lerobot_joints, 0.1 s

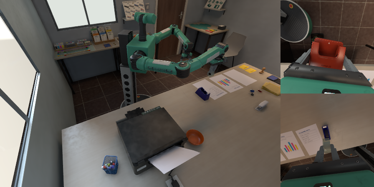R joints 96 18 -79 65 -90 104 -80, 717 -97 308, 0 1 -100, -79 -61 0, 23. L joints 107 59 -113 119 -87 78 2, 503 288 157, 1 0 -100, 82 57 0, 101. Torso joints 577. Base. Camera 415 -1210 927, -23 71 -67, 96 29 -2
{"right_j1.pos": 95.9, "right_j2.pos": 17.6, "right_j3.pos": -79.0, "right_j4.pos": 64.5, "right_j5.pos": -90.0, "right_j6.pos": 103.5, "right_j7.pos": -80.2, "right_grip.pos": 21, "left_j1.pos": 106.6, "left_j2.pos": 58.8, "left_j3.pos": -113.4, "left_j4.pos": 118.7, "left_j5.pos": -87.2, "left_j6.pos": 77.5, "left_j7.pos": 2.3, "left_grip.pos": 91, "t1.pos": 577.1, "forward.pos": 0.0, "left.pos": 0.0, "turn_left.pos": 0.0}

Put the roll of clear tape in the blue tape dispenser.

{"right_j1.pos": 95.8, "right_j2.pos": 17.6, "right_j3.pos": -79.0, "right_j4.pos": 64.6, "right_j5.pos": -90.0, "right_j6.pos": 103.5, "right_j7.pos": -80.3, "right_grip.pos": 0, "left_j1.pos": 106.7, "left_j2.pos": 58.7, "left_j3.pos": -113.3, "left_j4.pos": 118.6, "left_j5.pos": -87.2, "left_j6.pos": 77.7, "left_j7.pos": 2.3, "left_grip.pos": 83, "t1.pos": 577.2, "forward.pos": 0.0, "left.pos": 0.1, "turn_left.pos": 1.4}
